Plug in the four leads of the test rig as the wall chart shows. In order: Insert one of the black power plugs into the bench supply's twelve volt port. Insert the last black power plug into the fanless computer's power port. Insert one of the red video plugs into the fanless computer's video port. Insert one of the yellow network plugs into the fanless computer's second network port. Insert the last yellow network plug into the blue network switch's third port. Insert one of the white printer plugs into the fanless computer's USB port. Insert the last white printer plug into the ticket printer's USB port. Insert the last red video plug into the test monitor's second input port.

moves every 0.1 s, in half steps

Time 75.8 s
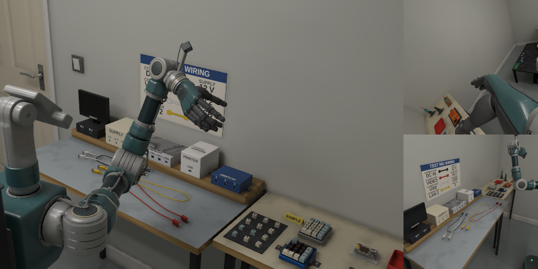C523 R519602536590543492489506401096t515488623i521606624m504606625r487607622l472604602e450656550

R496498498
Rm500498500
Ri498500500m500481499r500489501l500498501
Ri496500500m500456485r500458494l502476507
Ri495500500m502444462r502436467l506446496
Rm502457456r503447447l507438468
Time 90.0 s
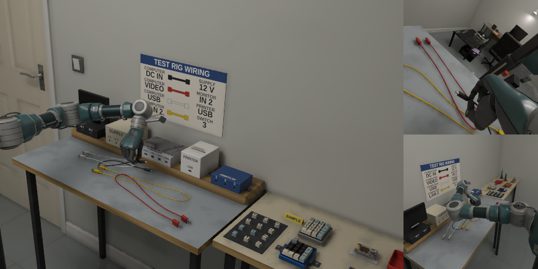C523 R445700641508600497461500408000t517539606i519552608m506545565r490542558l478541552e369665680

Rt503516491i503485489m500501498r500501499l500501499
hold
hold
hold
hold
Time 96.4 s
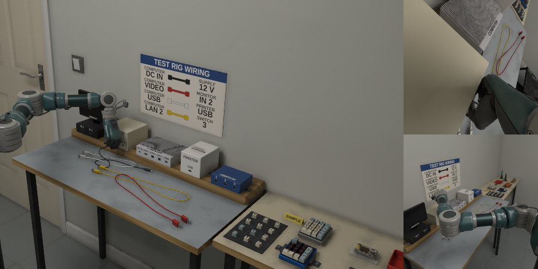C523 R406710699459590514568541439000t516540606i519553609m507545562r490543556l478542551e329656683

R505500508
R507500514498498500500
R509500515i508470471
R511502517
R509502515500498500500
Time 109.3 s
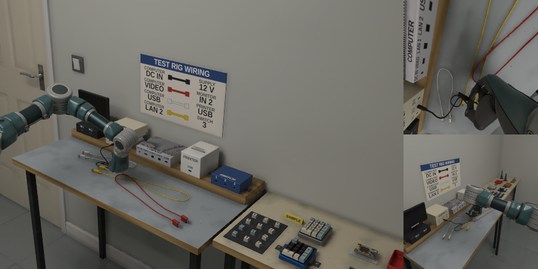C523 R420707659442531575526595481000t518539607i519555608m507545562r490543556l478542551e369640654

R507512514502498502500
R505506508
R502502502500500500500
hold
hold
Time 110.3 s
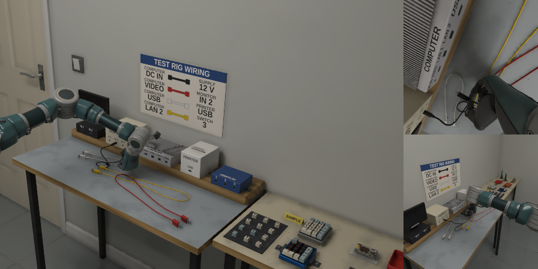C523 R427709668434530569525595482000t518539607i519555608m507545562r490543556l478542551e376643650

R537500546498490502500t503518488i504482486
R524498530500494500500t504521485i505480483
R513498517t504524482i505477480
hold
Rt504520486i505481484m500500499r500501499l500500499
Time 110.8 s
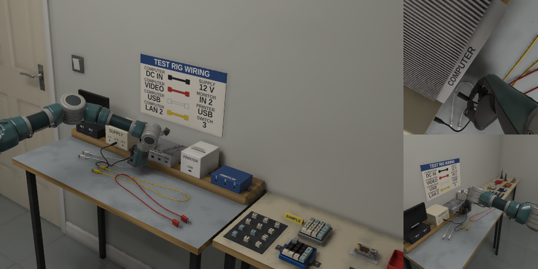C523 R434709677429531564525595482000t517539607i519555608m507545562r490543556l478542551e382646646

R498498498t503516490i504484488
Rt503515491
Ri504485489m500500501l500500501
R500500500
R502500504
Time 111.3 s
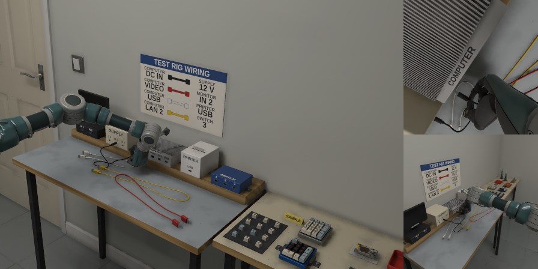C523 R434709677429531564525595482000t518538607i519554608m507545562r490544555l478542550e382646646

R503500508498500502500
R503498508
R502498506
R503498508t503516490i504485488r500500501l501500500
R503500512500498500500t503519487i504482485
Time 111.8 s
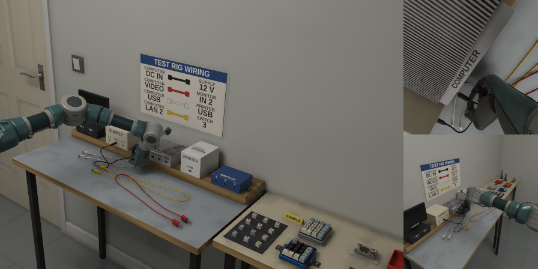C523 R435709679429531563524595481000t517538607i519554608m507545562r490544555l478542551e383647644

R503500512t504522484i505480483
Rt506525481i506477481
Rt506528477i506475477
Rt507530474i507474474
R500500506t507530473
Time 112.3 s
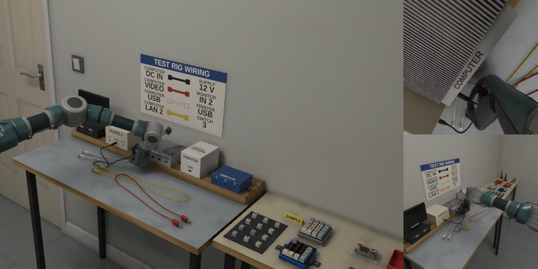C523 R436709680429531563524595481000t517538607i519555608m507545562r490544556l478542551e384648644

R501500512
R503500518500498500500
R506500522
R508500524500498500500
R506500522500498500500
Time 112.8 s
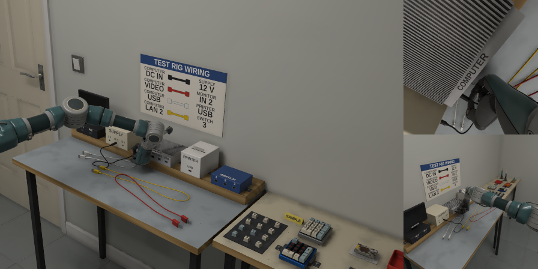C523 R436709681428531562524595481000t516539607i519555608m507545562r490544556l478542551e386649642

R503500520
R501500512502500498500
R498498504502502498500
R496498498502504498500
R496498494502504500500
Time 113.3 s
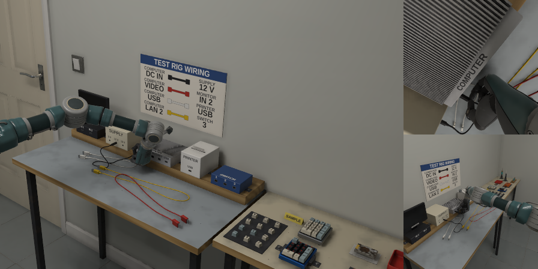C523 R436709681429531563525595481000t516539607i519555608m507545562r490544556l478542551e385648643

R496498494
R494498498500500500500t506526477i506475479
R494496498
Ri506474478
Rt506525478i506475479r500499500
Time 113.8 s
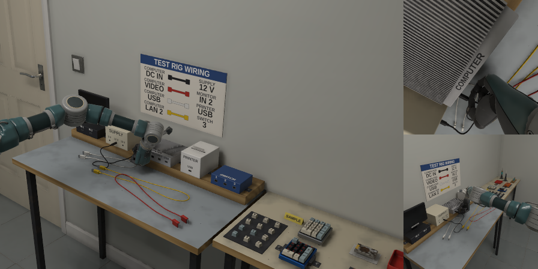C523 R436709681430531564524595481000t517544605i519552606m507545562r490544556l478542551e384648644

Rt504516488i504485488m500499504r499499502l500499501
Rt501498498i500502498m500498507r500498506l501499504
Rt500485501i498514501r500498506l501498508
Rt500484502i498515502l501498507
Ri498512503m500500502r500500502
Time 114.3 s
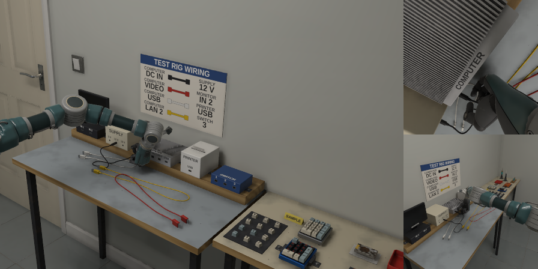C523 R436709681429531564524595481008t517530606i518565607m507543569r490541562l479540558e384648644

Ri499504501m500500505r500500502
Rt500499500r500500502l500500501
Rr500500502
Ri500499500r500500502
hold
Rr500499501
R500498496r500499501
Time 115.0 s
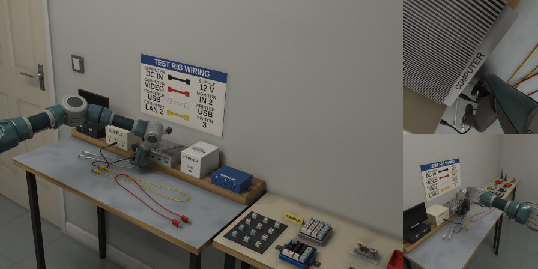C523 R436709681430531564524595481012t517528606i517566608m507543574r490541566l479539560e384648644

R505496490
R511492481
R520486469
R523476456
R516464445
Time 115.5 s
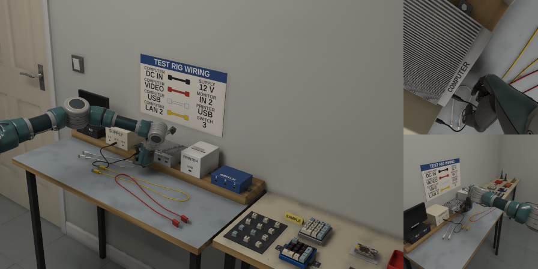C523 R441705673430531564524595481011t517528606i517566608m507543574r490540566l479539560e387649642

R502454440
R488444439
R480442443e494482504
R483456457e494478500
R488474473e500482496
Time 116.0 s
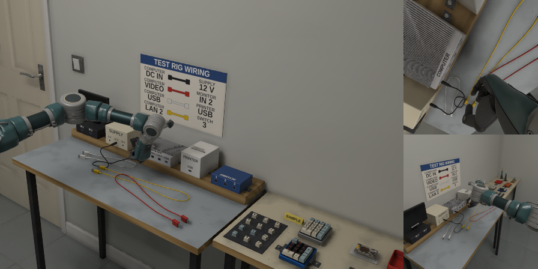C523 R439693660430531564525595481011t517528606i517566608m507543574r490540566l479539560e385645643

R493488486e508490493
hold
R498498498
hold
B500499499
B498495496
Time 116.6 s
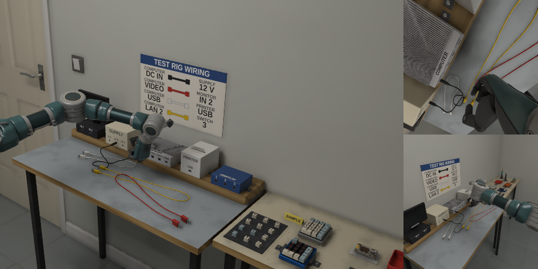C523 R438692659430531564524595481011t517528606i517566608m507543574r490540566l479539560e385643643

B494489491
B489481484
B485475478
B482469473
B479465469
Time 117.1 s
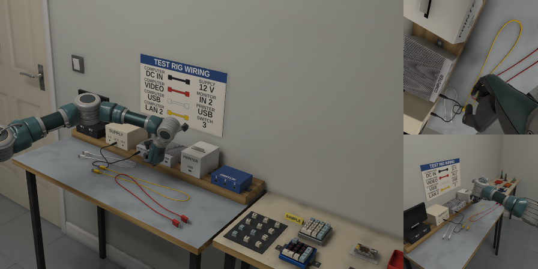C523 R457692651434531568523595479011t517528606i517566608m507543574r490540566l479539560e403643638

B477461466
B475458463
B474457462
B474457462
B475457462
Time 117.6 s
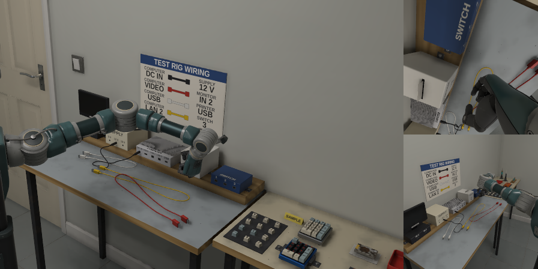C523 R496692630443531576520595477011t517528606i517566608m507543574r490540566l479539560e440643625

B476459464
B477462466
B480466470
B483471474
B487477480
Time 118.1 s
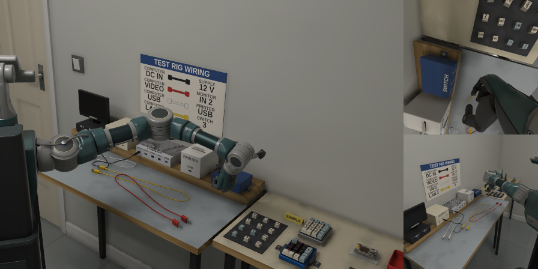C523 R528692607453531583517595474011t517528606i517566608m507543574r490540566l479539560e471643610

B490483486
B494490492
hold
hold
hold
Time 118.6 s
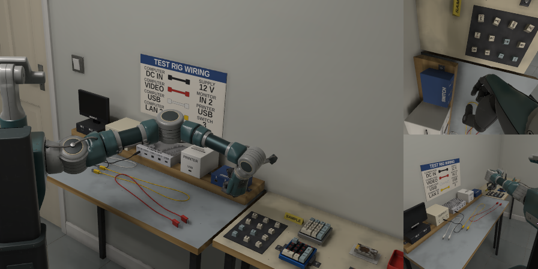C523 R534692601455531584517595474011t517528606i517566608m507543574r490540566l479539560e478643605

hold
hold
hold
hold
hold
